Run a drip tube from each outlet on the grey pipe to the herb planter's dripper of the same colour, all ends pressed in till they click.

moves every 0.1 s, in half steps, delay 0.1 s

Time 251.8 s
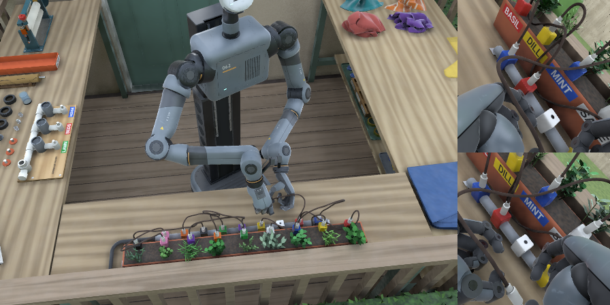C553 R523839440492597523537524410013t517526608i526567609m506544575r487540566e428792475 L537845442443539428418463544014t517475607i526432609m506456575r487460566e571820572

R504510501526514519500
R503508499526514519500
R503506499524512518500
R503504499514508512500
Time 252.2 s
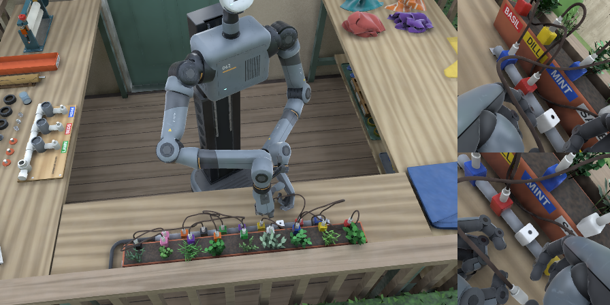C553 R523840441482589542523545414013t517526608i526567609m506544575r487540566e438792472 L537845442443539428418463544014t517475607i526432609m506456575r487460566e571820572

hold
hold
hold
hold
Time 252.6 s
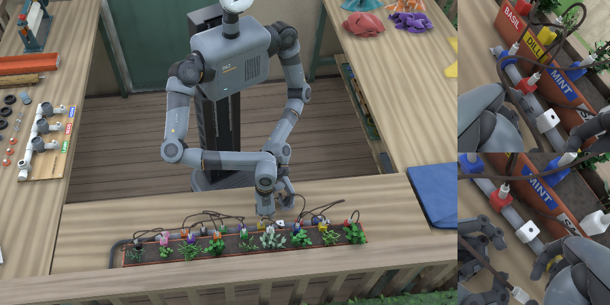C553 R523840441480587546519549415013t517526608i526567609m506544575r487540566e442791471 L537845442443539428419463544014t517475607i526432609m506456575r487460566e571820572

hold
R503510507t500503500i500497500
R505516515499498497500t500503499i500497499m500500499e494502501
R504520519t500502500i500498500m500501500
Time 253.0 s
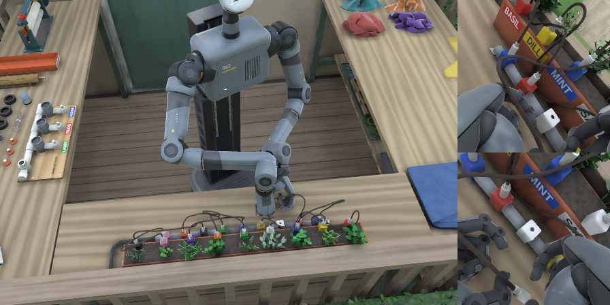C553 R524841442480587546519549415011t518527608i526565609m506544575r487540566e442792471 L537845442443539428419463544014t517475607i526432609m506456575r487460566e571820572

R504516517499498497500t500502499i500498499m500500499
R502510508t501507498i500494498m500500497r500500498 Li500500501
R501506503501500498500t500499500i500499500m500499500r500500501
Rt499498501i500502501m500500501r500500501
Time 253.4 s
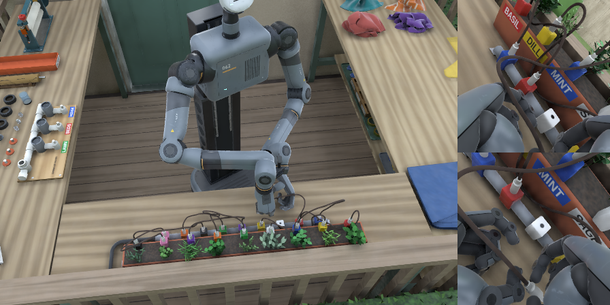C553 R524844444481587545521549415004t518532606i525561607m506544573r487540566e441793472 L537845442443539428419463544014t517475607i526432609m506456575r487460566e571820572

R500502500m500500502
Rt500501501i500498501
R503500499t500504500i499496500 Li500500499
R503498499t500505500i499495500
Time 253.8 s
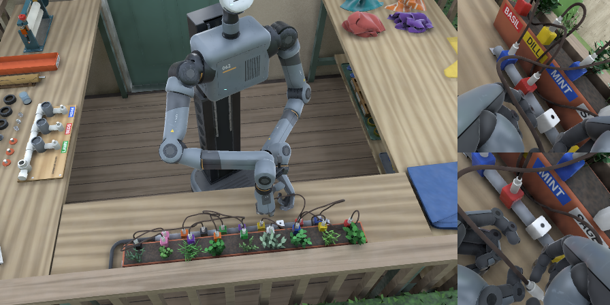C553 R524844444482587546521549416007t517529608i525562609m506544575r487540567e441793472 L537845442443539428419463544014t517475607i526432610m506456575r487460566e571820572

R503500499t500504500i500495500
R500504500i500495500 Li500499500
Rt500499499i500499499
Rt501504497i500495497m500500498r500500498
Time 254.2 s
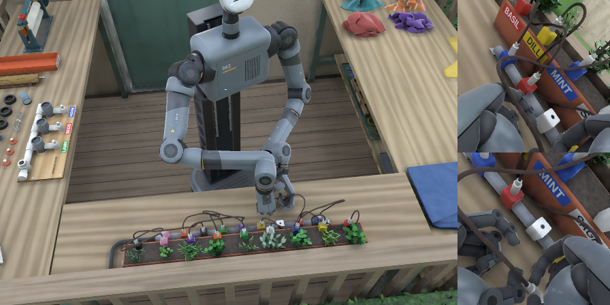C553 R525844444482587546521549416001t517533608i525558609m506544575r487540567e441793472 L537845442443539428419463544014t517475607i526432609m506456575r487460566e571820572

Rt502509495i500492494m500500497r500500497
Rt502511495i499491494 Li500501500
Rt502512496i499490495m500500497r500500497
Rt502511496m500500497r500500497
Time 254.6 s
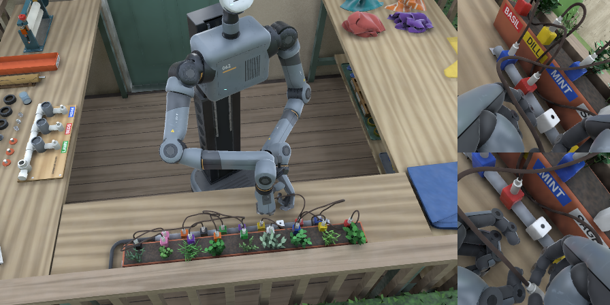C553 R525844444482587546521549416000t517534606i525557608m506544572r487540564e441793472 L537845442443539428419463544014t517475607i526432609m506456575r487460566e571820572

Rm500500497r500500497
Ri499489493m500500497r500500497
Rt503509496m500500497r500500497
hold
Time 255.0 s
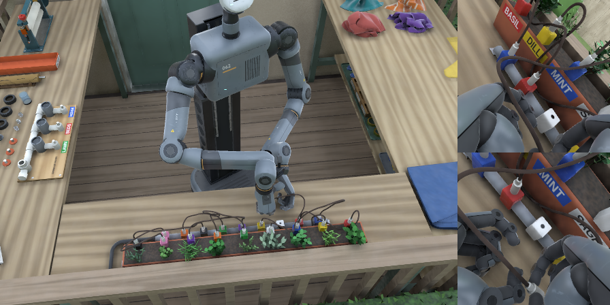C553 R525844444482587546521549415000t516535606i525557609m506544568r487540560e441793472 L537845442443539428419463544014t517475607i526433609m506456575r487460566e571820572

Rt503511495i499487492m500500497r500501498 L502502504
Rt504515493i499484489 L509500523500502500500
R502500501i499483489m500501498r500501499 L520498542500504500500e531496540
R502496501t505517492i499482488m500501498r500501499 L536494559500504500500e545490556
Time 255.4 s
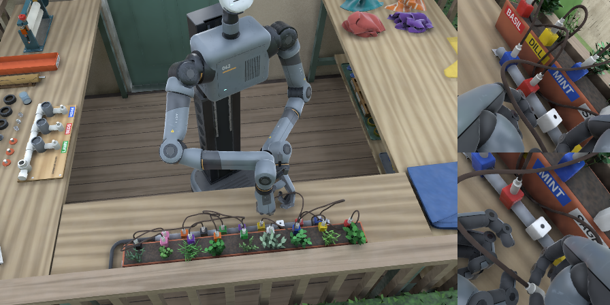C553 R524844444482587546521549416000t516535606i525556609m506544565r487541558e441793472 L538845445442539428419463545014t517475607i526433609m506456575r487460566e572820574

R503494502498502499500r500501499 L549490568500504500500e552482567
R501492503494512494500 L566484564500504500500e559472567
R499490502490524486500 L583480556500504500500e568460564
R497490501488528482500 L591474547500504500500e572450554
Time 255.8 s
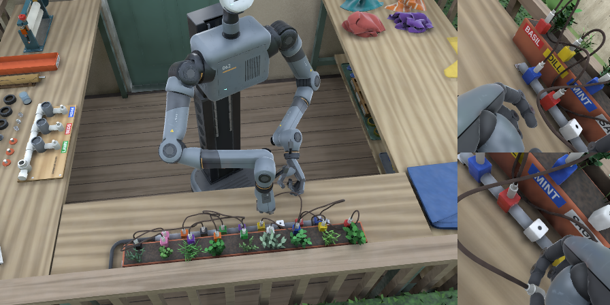C553 R525842445487589544517546413000t515536606i525556609m506545563r487542557e440793472 L551842458440539430420463547014t517475607i526433609m506456575r487460566e583817587

R497488501487528484500 L594472540500504500500e571442549
R500488500487530484500 L594472535500504500500e567434544
R504490501488530482500 L591474536500504500500
R506490499488530482500 L582478532500504500500
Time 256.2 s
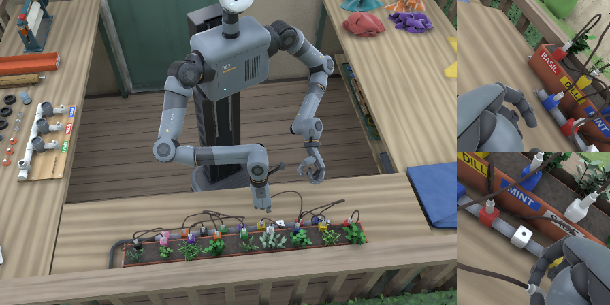C553 R526839444508593536503536407000t515536606i525556609m506545563r487542557e434796476 L571835467439539432421463549014t517475607i526433609m506456575r487460566e597805598

R505488496487530484500 L569480526500504500500
R507490493487528484500 L552486519500504500500
R510494492487528484500 L539490513500504500500
R513496492486530481500 L522496507
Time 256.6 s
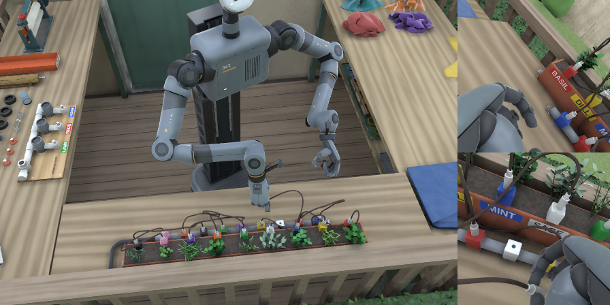C553 R528836442526594523486527405000t515536606i525556609m506545563r487542557e432799479 L584831472436539434423463552014t517475607i526433609m506456575r487460566e606792605

R513496492486530481500
R512498489487528484500
R512502489487528484500
R510504488487530484500e508516513
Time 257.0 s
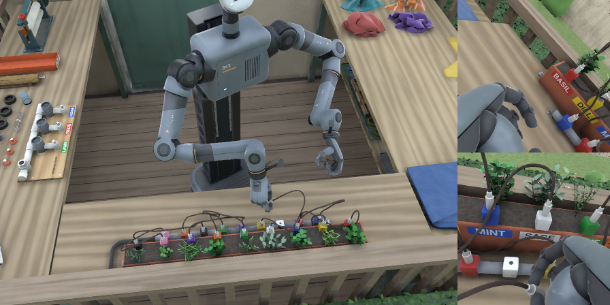C553 R531835440541591506468520407000t515536606i525556609m506545563r487542557e433803483 L586831473436539434423463553014t517475607i526433609m506456575r487460566e608789606

R512504489488530482500
R509506489488530482500
R508510491485528483500t507516493i499482486r500501499
R507510493485528483500
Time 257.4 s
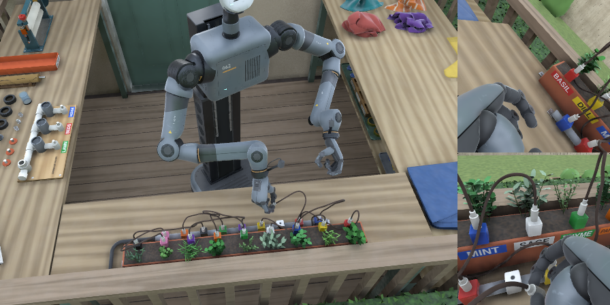C553 R533836436552584487450517415000t514536606i525556609m506545563r487542557e435807487 L586831473436539434423463552014t517475607i526433609m506456575r487460566e608789606

R505510492487530484500
R507510493488530482500
R506512494488530482500e519514515
R503512495487530484500
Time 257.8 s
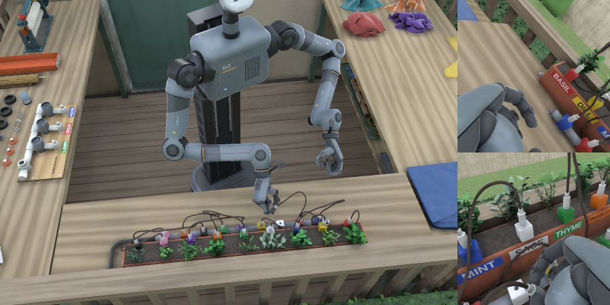C553 R535837434557575467435516426000t515536606i525556609m506545563r486543556e439812491 L586831473436539434423463552014t517475607i526433609m506456575r487460566e608789606

R503510495485530483500
R505510496485528483500e530524531
R505510496487528484500e535528542
R506510499488530482500e539526547
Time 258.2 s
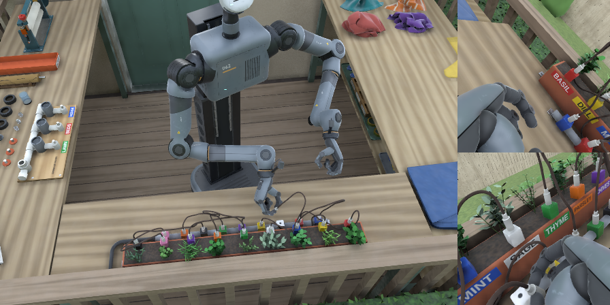C553 R536838432556564447423518439000t515536606i525556609m506545563r486543556e444815496 L586831473436539434423463552014t517475607i526433609m506456575r487460566e608789606

R504510501488528482500e540522545
R503506499492516490500e527514532
R499506497497506498500
Re506504509
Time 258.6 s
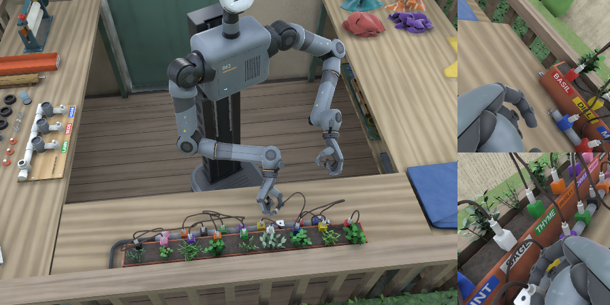C553 R536839432552555435416522451000t515536606i525556609m506545563r486543556e451820505 L586831473436539434423463552014t517475607i526433609m506456575r487460566e608789606

Rt508516493
hold
hold
hold
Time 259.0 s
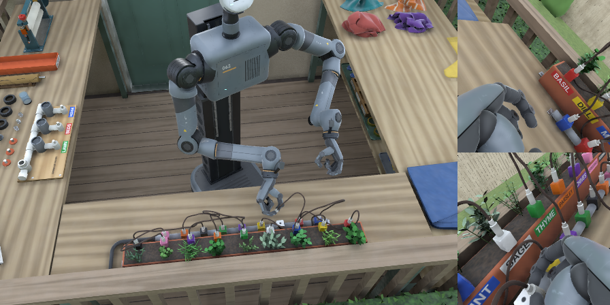C553 R536840431552555434415522451000t515536606i525556609m506545563r486543556e452821506 L586831473436539434423463552014t517475607i526433609m506456575r487460566e608789606

R505502492498500492500
R509502482497500486500e506502509
R510504478495500485500e508504513
R510504480495500485500e508504510
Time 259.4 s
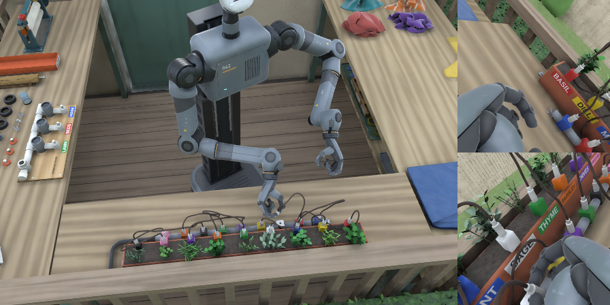C553 R537840429555550433417526451000t515536606i525556609m506545563r486543556e452821507 L586831473436539434423463552014t517475607i526433609m506456575r487460566e608789606

R511504479495500485500t508516493i499481485e505502503
R511504479496500483500e506500502
R508506484496500483500e510504518 L500502500
R507510490495500485500e513510535
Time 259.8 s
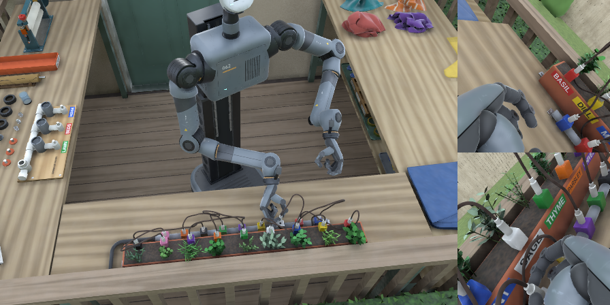C553 R540840424560541432420534450000t516535607i525556609m506545563r486543556e454821508 L586831473436539434423463552014t517475607i526433609m506456575r487460566e608789606

R502510497e510508528
hold
hold
R498504499
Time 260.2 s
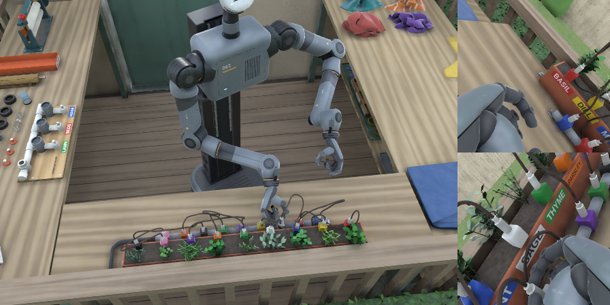C553 R540841423562537431422537449000t517535607i525556609m506545563r486543556e456823513 L586831473436539434423463552014t517475607i526433609m506456575r487460566e608789606

hold
hold
hold
R497504498
R495506497
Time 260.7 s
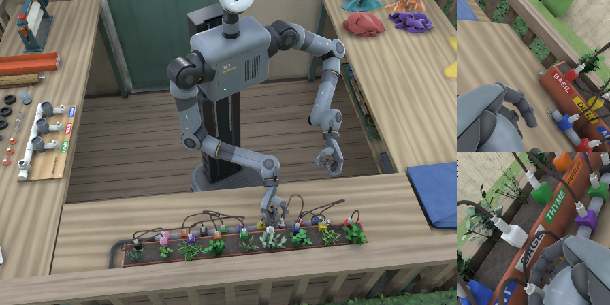C553 R540841423562537431422537449000t517535607i525556609m506545563r486543556e456823513 L586831473436539434423463552014t517475607i526433609m506456575r487460566e608789606

R495506497
R498506499
R502510501e505502510
R503512502e509504515
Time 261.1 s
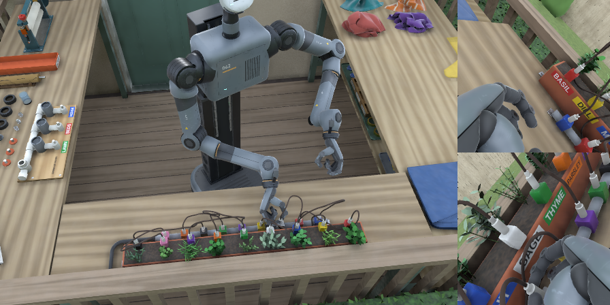C553 R540842423562537431422537449000t517535607i525556609m506545563r486543556e455823513 L586831473436539434423463552014t517475607i526433609m506456575r487460566e608789606

R502516504e508504517
R502518504e508504517
R502512504e507502512
hold
